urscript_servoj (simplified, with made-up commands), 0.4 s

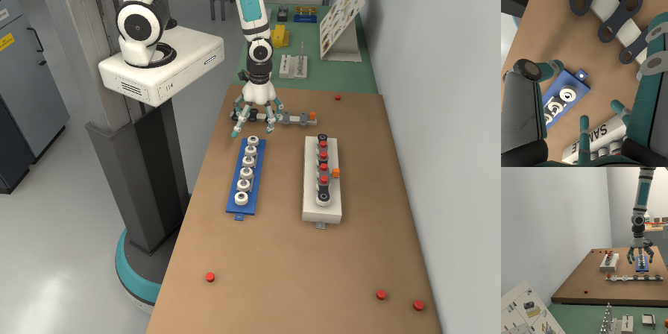R joints -32 24 143 -2 13 23, 320 164 929, 0 -1 -100, 98 19 0, 100, tips 0 -62 146, 112 -37 129, 33 46 146, -33 45 146, -113 -37 129. Torso joints 793. Base. Camera 805 -648 1620, -39 61 -69, 85 53 0
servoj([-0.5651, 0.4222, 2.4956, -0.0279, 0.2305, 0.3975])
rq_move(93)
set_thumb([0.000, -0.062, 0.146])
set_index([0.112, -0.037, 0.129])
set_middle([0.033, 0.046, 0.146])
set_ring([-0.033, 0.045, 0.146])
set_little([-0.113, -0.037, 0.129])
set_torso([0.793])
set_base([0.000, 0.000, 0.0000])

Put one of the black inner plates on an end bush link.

servoj([-0.6421, 0.4563, 2.4615, -0.0092, 0.2262, 0.4080])
rq_move(145)
set_thumb([0.000, -0.048, 0.146])
set_middle([0.022, 0.030, 0.140])
set_ring([-0.022, 0.030, 0.139])
set_little([-0.112, -0.036, 0.129])
